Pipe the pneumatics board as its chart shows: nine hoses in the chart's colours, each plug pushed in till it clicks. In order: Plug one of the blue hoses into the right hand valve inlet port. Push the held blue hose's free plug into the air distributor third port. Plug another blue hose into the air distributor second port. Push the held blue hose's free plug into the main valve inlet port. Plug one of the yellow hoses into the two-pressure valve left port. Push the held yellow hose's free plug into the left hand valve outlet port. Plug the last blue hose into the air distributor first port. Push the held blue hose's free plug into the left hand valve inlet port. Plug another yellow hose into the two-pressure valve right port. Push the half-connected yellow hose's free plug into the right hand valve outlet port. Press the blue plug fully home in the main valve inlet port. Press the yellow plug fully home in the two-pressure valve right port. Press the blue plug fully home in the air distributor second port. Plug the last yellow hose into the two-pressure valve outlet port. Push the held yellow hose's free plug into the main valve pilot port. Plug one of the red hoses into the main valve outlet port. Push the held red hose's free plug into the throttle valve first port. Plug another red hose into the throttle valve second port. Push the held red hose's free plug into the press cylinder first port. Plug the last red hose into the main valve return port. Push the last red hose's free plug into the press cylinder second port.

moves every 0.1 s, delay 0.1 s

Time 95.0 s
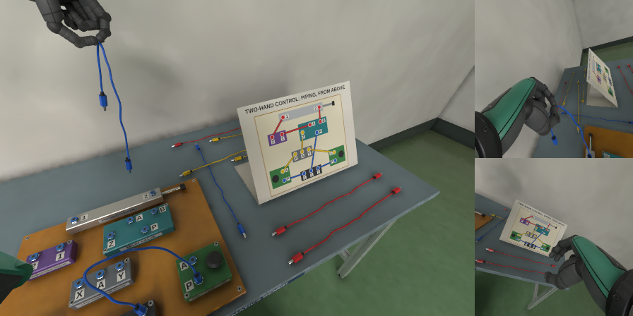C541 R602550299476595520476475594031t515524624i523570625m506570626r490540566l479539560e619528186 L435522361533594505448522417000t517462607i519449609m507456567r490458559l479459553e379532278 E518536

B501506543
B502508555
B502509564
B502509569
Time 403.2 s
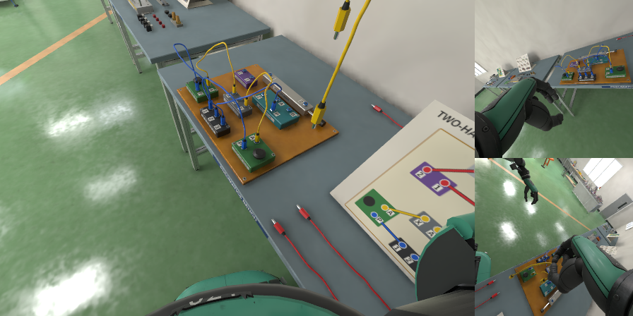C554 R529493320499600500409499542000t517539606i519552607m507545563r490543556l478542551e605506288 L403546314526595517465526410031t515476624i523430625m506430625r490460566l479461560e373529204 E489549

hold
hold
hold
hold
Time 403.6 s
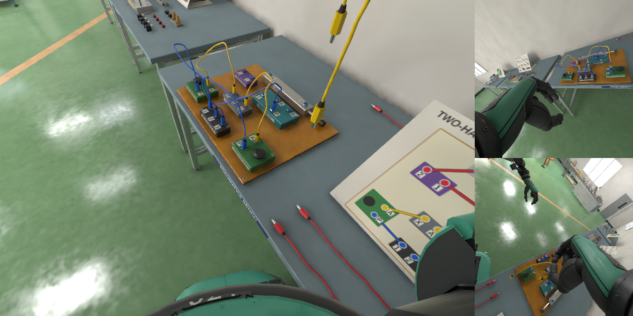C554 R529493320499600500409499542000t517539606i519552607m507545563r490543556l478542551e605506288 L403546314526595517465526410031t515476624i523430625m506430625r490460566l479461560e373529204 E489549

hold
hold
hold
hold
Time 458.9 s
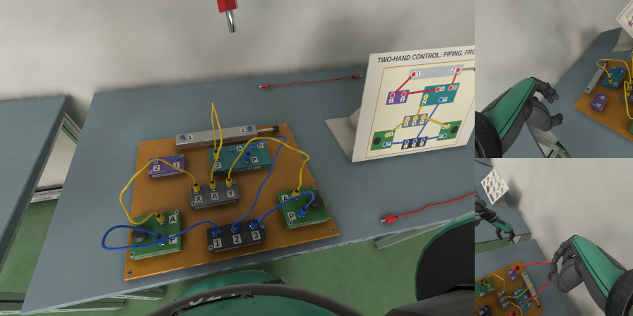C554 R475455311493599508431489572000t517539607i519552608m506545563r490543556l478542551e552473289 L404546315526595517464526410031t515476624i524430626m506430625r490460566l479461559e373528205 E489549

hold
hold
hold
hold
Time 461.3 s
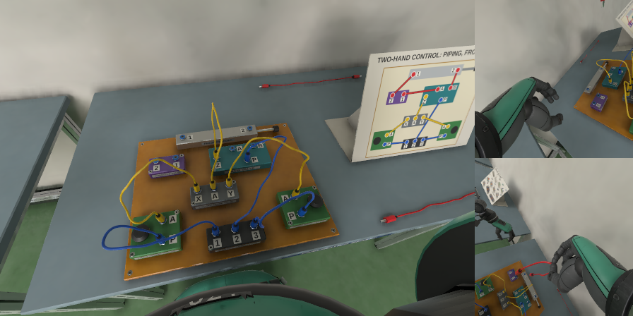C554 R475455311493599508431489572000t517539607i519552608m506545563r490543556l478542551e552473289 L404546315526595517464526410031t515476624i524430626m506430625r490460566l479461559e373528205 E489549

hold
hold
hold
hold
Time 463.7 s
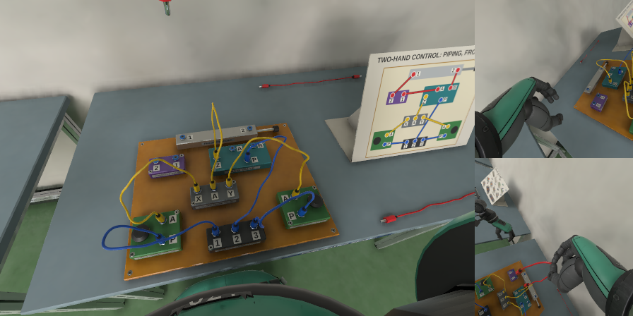C554 R476455311493599508431489572000t517539607i519552608m506545563r490543556l478542551e552473289 L404546315526595517464526410031t515476624i524430626m506430625r490460566l479461559e373528205 E489549

hold
hold
hold
hold
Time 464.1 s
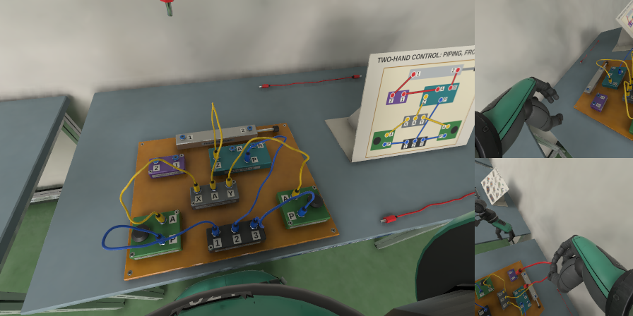C554 R476455311493599508431489572000t517539607i519552608m506545563r490543556l478542551e552473289 L404546315526595517464526410031t515476624i524430626m506430625r490460566l479461559e373528205 E489549

hold
hold
hold
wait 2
R500502500 L507499502499504500500
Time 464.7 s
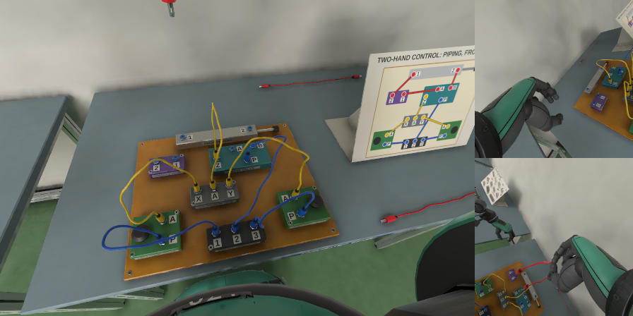C554 R476455311493599508431489572000t517539607i519552608m506545563r490543556l478542551e552473289 L404546315526595517464526410031t515476624i524430626m506430625r490460566l479461559e373528205 E489549

R500504500e505500500 L515499504498508501500
R500508501e508500500 L524499508498512502500
R501511501e510502503 L532498510497515502500
R501515500e510505506 L535498510496517502500
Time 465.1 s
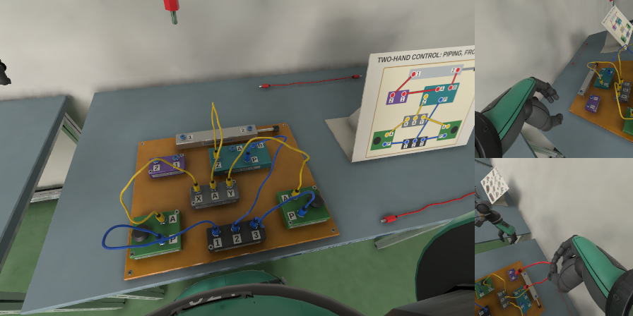C554 R475458311493599508431489572000t517539607i519552608m506545563r490543556l478542551e554474289 L411546317526596511452523415031t515476624i524430626m506430625r490460566l479461559e372528211 E489549

R500518501e510507508 L535498510497517502500
R500520501 L535499510497517502500
R500520500500500499500 L534498511497517502500
R500521501 L534498510496517501500
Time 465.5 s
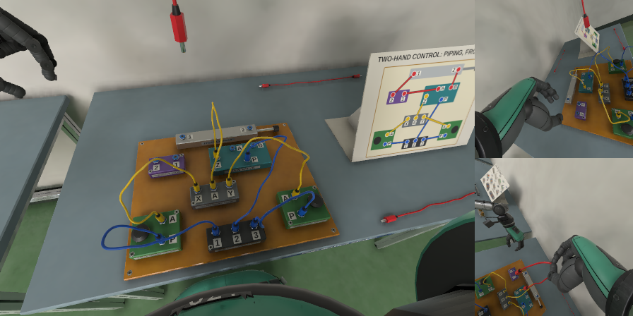C554 R476466311493599509431489572000t517539607i519552608m506545563r490543556l478542551e559477292 L427545321524597499431516430031t515476624i524430626m506430625r490460566l479461559e371530228 E489549

R500521501 L535498510496517501500
R500520501 L535498510497518502500e513496543
R500520500 L535499510497518502500
R500521500 L535499510497517502500
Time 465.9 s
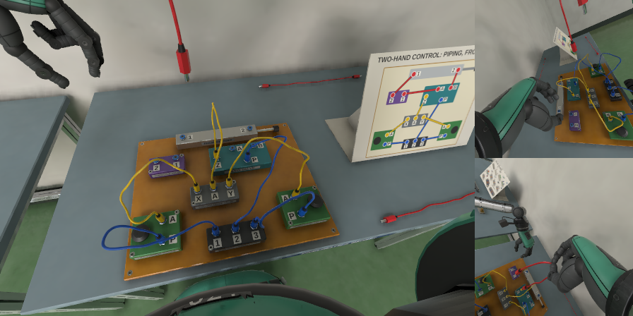C554 R475475311493599509431489572000t517539607i519552608m506545563r490543556l478542551e563481296 L442544324519597487414511450031t515476624i524430626m506430625r490460566l479461559e375530248 E489549

R500521500 L536499510497517502500
R500521501500500499500 L536498510497517502500
R500521501 L535499510496517502500
R500521501 L535499509496517502500
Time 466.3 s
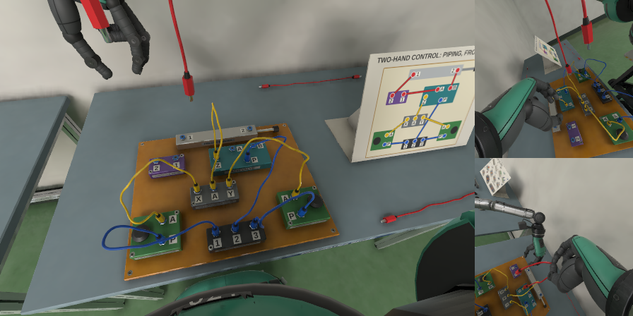C554 R475485312494599509431489571000t517539607i519552608m506545563r490543556l478542551e566485299 L457544328512597478404506474031t515476624i524430626m506430625r490460566l479461559e386529266 E489549

R500521500e508507503 L536498509497517502500e535492534
R500521500 L536498509497517502500e539491532
R500520500 L535499509497517502500e543493530
R500520501500500499500e503511507 L533502508497516501500e542495525
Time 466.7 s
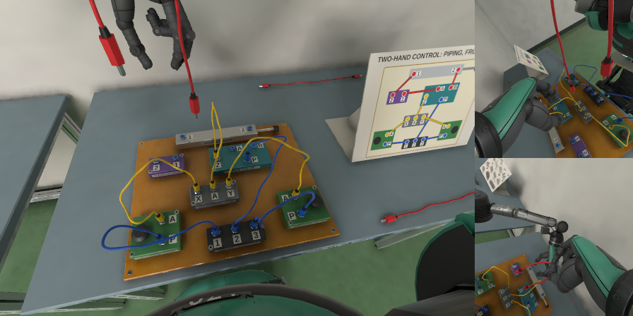C554 R475494312494599509431490571000t517539607i519552608m506545563r490543556l478542551e570489301 L472543332502596471400502500031t515476624i524430626m506430625r490460566l479461559e402526282 E489549

R500519501e502511507 L529507505498514501500
R499516500 L518521499499509502500
R499512499 L508532493499504501500
R499509499 L501531491
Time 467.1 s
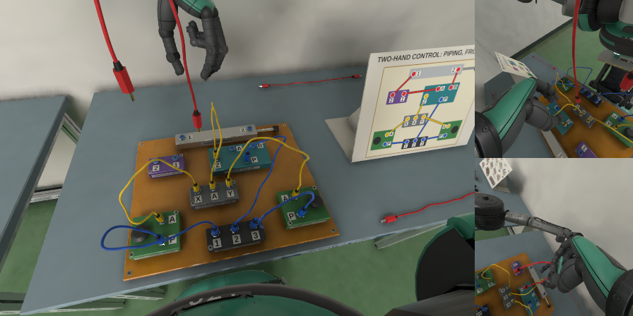C554 R475502312495599509430490571000t517539607i519552608m506545563r490543556l478542551e571493303 L482550333494594468402500518031t515476624i524430626m506430625r490460566l479461559e416526290 E489549

R499506499 L499523493500500500500
L500513496
hold
hold
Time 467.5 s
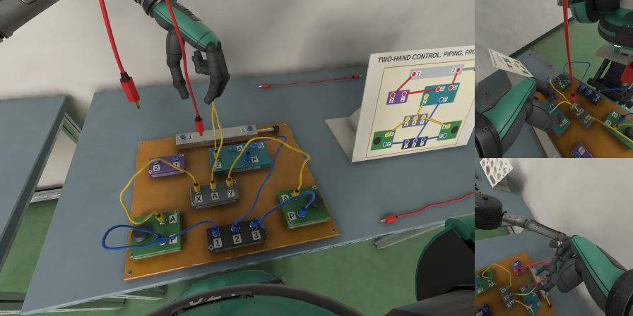C554 R475504312495599509430490571000t517539607i519552608m506545563r490543556l478542551e572494304 L482558330494594468402500518031t515476624i524430626m506430625r490460566l479461559e414532289 E489549

hold
hold
hold
L502501491500500501500
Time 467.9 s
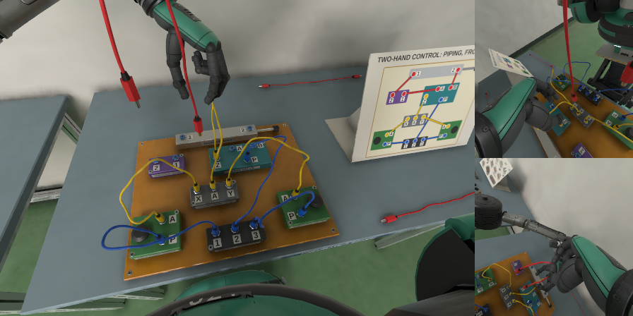C554 R475504312495599509430490571000t517539607i519552608m506545563r490543556l478542551e572494304 L482558330494594468402500518031t515476624i524430626m506430625r490460566l479461559e413532289 E489549

L505502482e490500495
L505504476499500501500e487503493
L503505475e485503492
L501506480e487504493
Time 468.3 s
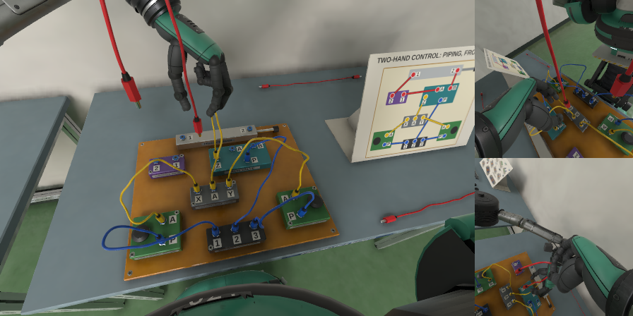C554 R475504312495599509430490571000t517539607i519552608m506545563r490543556l478542551e572494304 L484560323492594467402498518031t515476624i524430626m506430625r490460566l479461559e410533287 E489549

L499505487
L499503493
hold
hold
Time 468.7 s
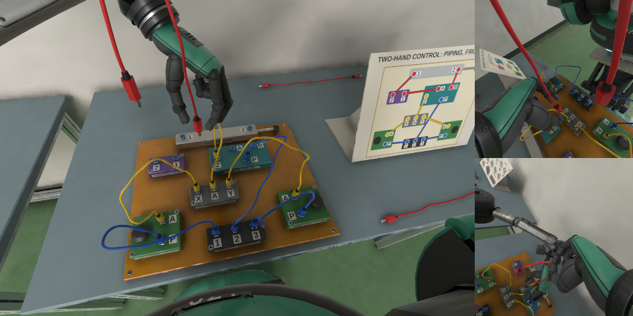C554 R475504312495599509430490571000t517539607i519552608m506545563r490543556l478542551e572494304 L484562317492594467402499518031t515476624i524430626m506430625r490460566l479461559e405534284 E489549

R500500500
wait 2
L499500499t500499500i500503500m500502500
L498501498t500496500i500506500m500505500
Li500506500m500505500
Lt500496500i500506500m500505500
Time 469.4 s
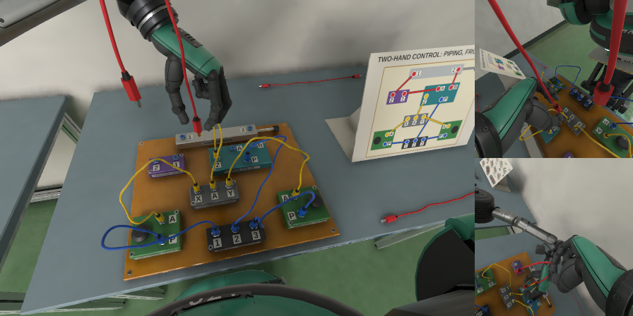C554 R475504312495599509430490571000t517539607i519552608m506545563r490543556l478542551e572494304 L483562317493594467402499518028t515475624i524433626m506432625r490460566l479461559e405534284 E489549

Lt500496500i500506500m500505500
Li500506500m500505500
Lt500496500i500506500m500505500
Lt500496500i500506500m500505500
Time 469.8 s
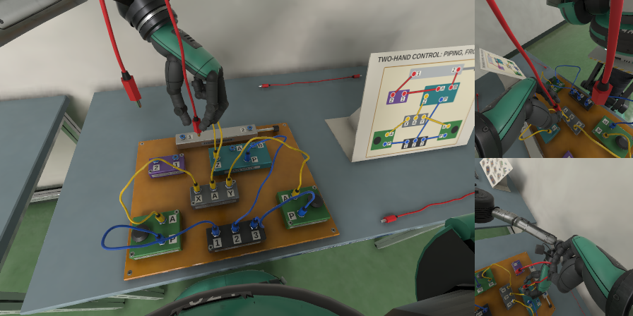C554 R475504312495599509430490571000t517539607i519552608m506545563r490543556l478542551e572494304 L483562317493594467402499518016t515470624i524441626m506438625r490460566l479461559e405534284 E489549

Lt500496500i500507500m500505500
Lt500496500m500505500
Lt500499500i499503499m500501500
Lt501492498i499504498m500503498r500500499l500500499
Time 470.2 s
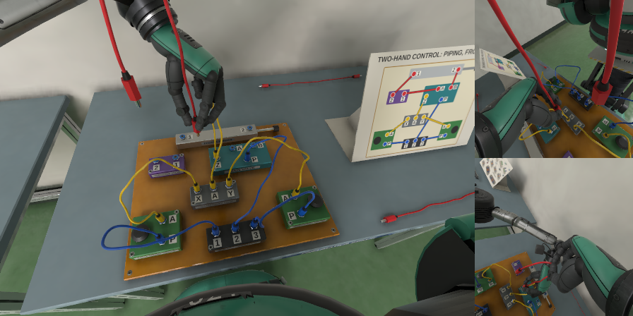C554 R475504312495599509430490571000t517539607i519552608m506545563r490543556l478542551e572494304 L483562317493594467402499518008t515468625i524447627m506443626r490460566l479461559e405534284 E489549

Lt502485495i498506497m499506496r500500497l500500497
Lt502482494i498508497m499508496
Li498508497r500500497l501500497
Lt501483494i498509496m500509496r500500497l501499498
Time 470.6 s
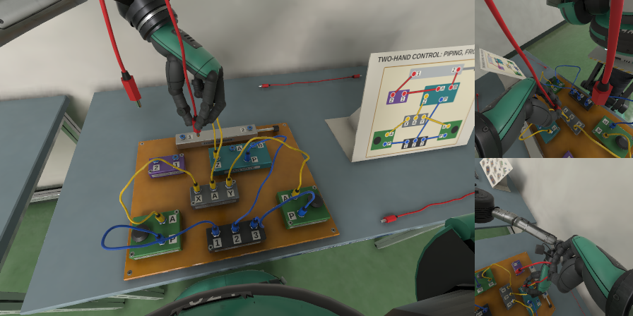C554 R475504312495599509430490571000t517539607i519552608m506545563r490543556l478542551e572494304 L483562317493594467402499518005t515465624i524448626m506444625r490460563l479461557e405534284 E489549

R502500503 L502500503l501499498
R506501510500501500500 L506500511i498509497r500500497l500500498
R511502519500502500500 L512500523
R517503531 L519500536501499500500i497508497r500499497l500500498
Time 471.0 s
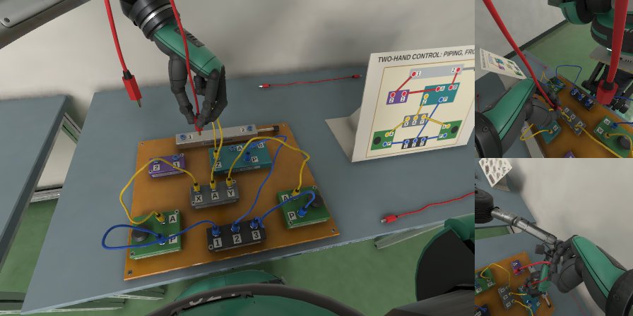C554 R476504314495599509431490572000t517539607i519552608m506545563r490543556l478542551e573495304 L484562319493594467402499518004t515465624i524448625m507444625r490460560l479460555e407534285 E489549

R522503539500501500500 L523500543
R524504542500502500500 L525501546502499499500
R521506537 L522504541r499499498l500499498
R515513526500501500500e514511499 L516510530502499500500
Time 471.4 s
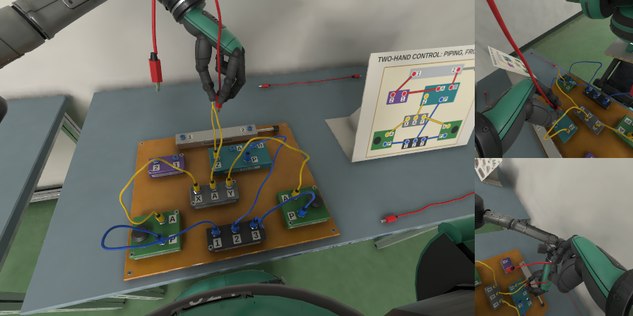C554 R485506329495600509433490573000t517539607i519552608m506545563r490543556l478542551e579501304 L494562337494594467401499517004t515465624i524448626m507443625r491459558l479460553e425532293 E489549

R508521515500502500500 L510518519
R502528504 L504525509502499500500r500498499l500499499
R498534497500502500500 L500531502
R497536495500502500500 L499532500501499499500e494513500
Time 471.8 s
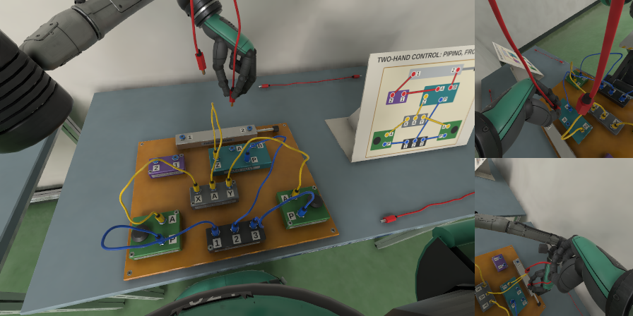C554 R489515337495600508434491574000t517539607i519552608m506545563r490543556l478542551e584506305 L499570346494595469401499516004t515465624i523448626m507443625r490458556l478459551e439533295 E489549

R498535495 L500532500
R499535496500501500500 L500532500501499500500
R499535496499502500500e506511500 L500532500501499500500
R498534496e506511500 L500532500501499500500
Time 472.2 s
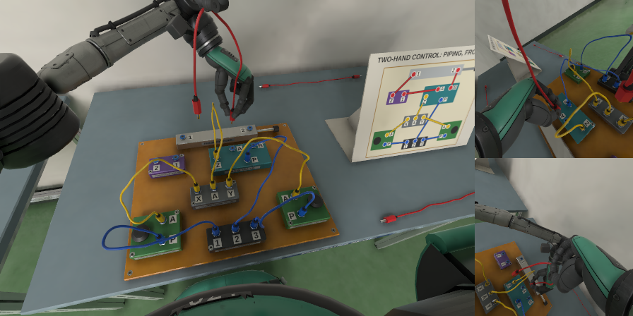C554 R488531335496600509435490576000t517539607i519552608m506545563r490543556l478542551e588513305 L499584346495595470401499515004t515465624i523448626m507443625r490457556l478458550e438539295 E489549

R498534497500501499500e504510501 L500532499
R499534498 L499532499501499500500
R500529499 L499529500
R501523500 L500522500
